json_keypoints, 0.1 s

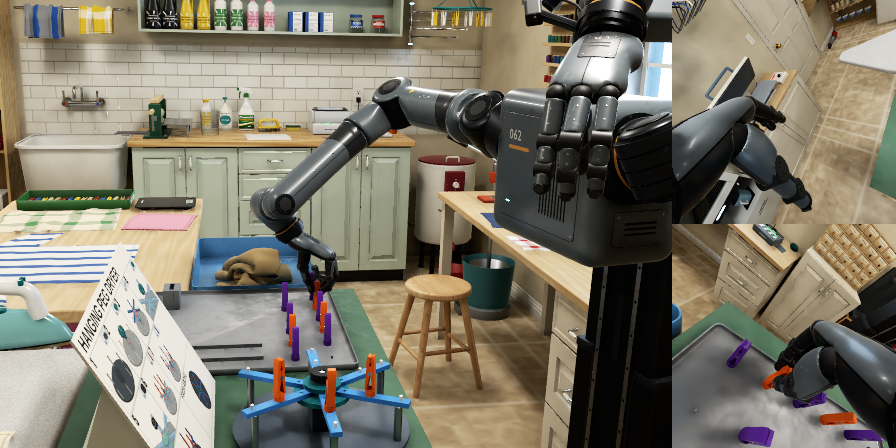R 328 -518 58, 0 0 -100, -98 19 0, 6, tips 16 37 123, 25 59 125, 6 58 124, -13 40 65. L 362 397 481, -1 0 -100, -73 -69 0, 96, tips 17 13 122, 29 -106 123, 6 -107 125, -18 -107 121. Base. Camera 808 1005 605, -31 -92 -24, -95 32 2
{"right": {"points": [328.4, -517.8, 178.3, 340.5, -520.7, 58.3, 315.4, -515.8, 58.4], "thumb": [16.5, 36.7, 123.2], "index": [24.6, 59.3, 124.7], "middle": [5.6, 58.4, 124.2], "ring": [-13.1, 40.2, 64.7]}, "left": {"points": [362.7, 397.0, 600.6, 319.9, 357.2, 480.8, 404.2, 436.8, 480.4], "thumb": [16.9, 12.7, 121.9], "index": [29.1, -106.0, 123.5], "middle": [5.6, -106.9, 124.6], "ring": [-18.0, -107.0, 121.0]}, "base": [0.0, 0.0, 0.000]}

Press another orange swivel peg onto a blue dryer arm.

{"right": {"points": [325.6, -514.9, 189.7, 334.9, -517.4, 69.7, 315.3, -513.4, 69.8], "thumb": [19.9, 62.0, 112.4], "index": [23.6, 44.6, 119.0], "middle": [5.6, 45.7, 118.4], "ring": [-13.1, 40.2, 61.8]}, "left": {"points": [362.7, 397.3, 600.5, 319.9, 357.5, 480.8, 404.2, 437.1, 480.3]}, "base": [0.0, -0.1, 0.000]}
